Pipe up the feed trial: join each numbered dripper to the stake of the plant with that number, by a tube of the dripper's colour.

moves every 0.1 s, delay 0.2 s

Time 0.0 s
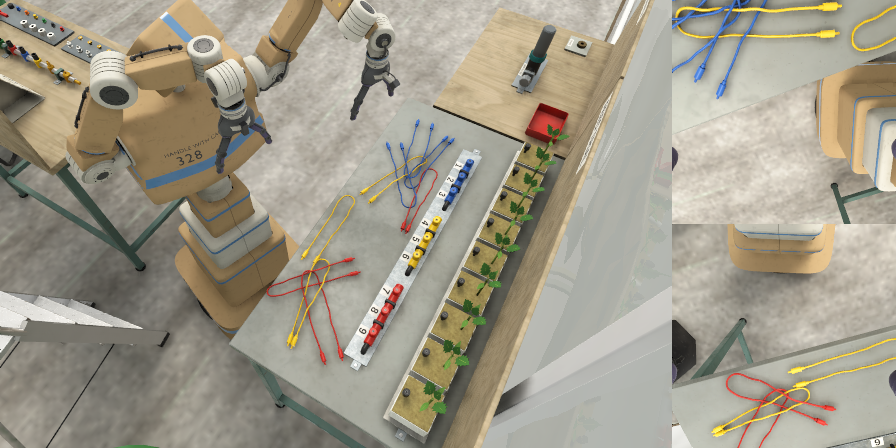C559 R443723435499600500576500565126t500426646i500574647e382667438 L528737494500600500424500435126t500575646i500426647e491669536

R498499500 L498498500
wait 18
R498497500e500497499 L498496500
R498491501e498490498 L498490501e501492499
R497482501e498483499 L498482501e501484499
R497474500e500479503 L498475500e500478498
R498470500e502479505 L498470500e499475495
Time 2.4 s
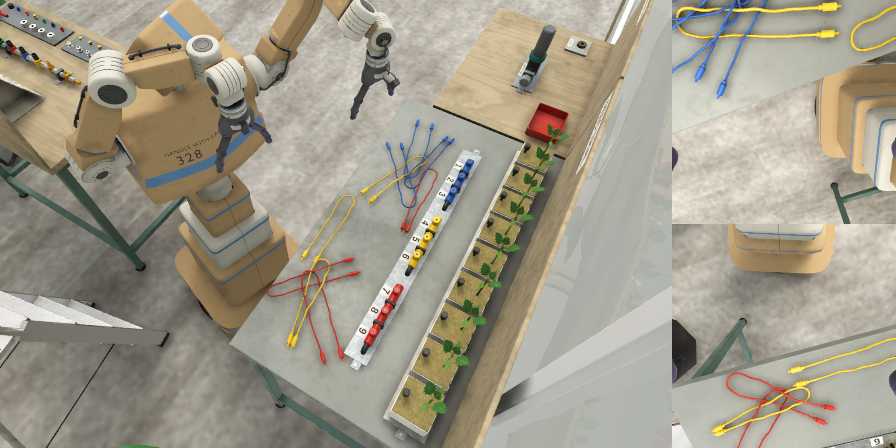C559 R443722435499600500576500565126t500426646i500574647e382665438 L528736494500600500424500435126t500575646i500426647e491667536

R499472500e502479505 L499471500e499476496
R498475500e502480502 L499474500e501478498
R498478500e502479501 L498477500e501479499
R498478500e502480500 L498478500e501479499
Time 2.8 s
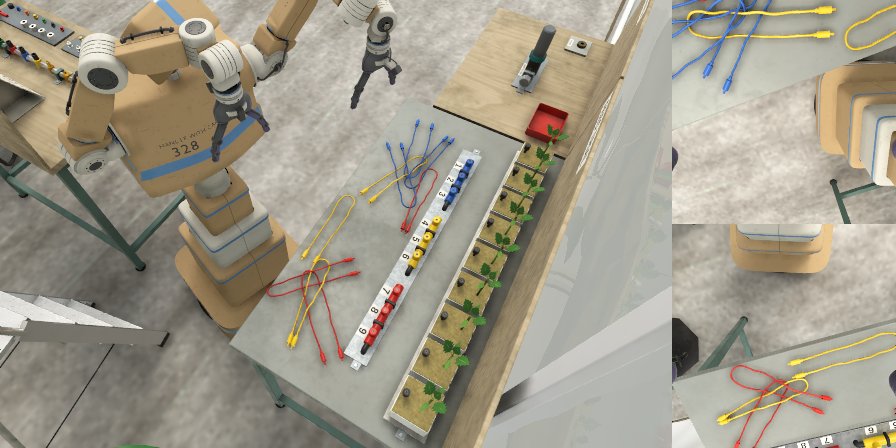C559 R443710435499600500576500565126t500426646i500574647e381656439 L528725495500600500424500435126t500575646i500426647e490658535

R498479500e502480500 L498478500e501479499
R498481500e502479498 L498481500e503480501
R498489500e503484496 L498488500e505486502
hold
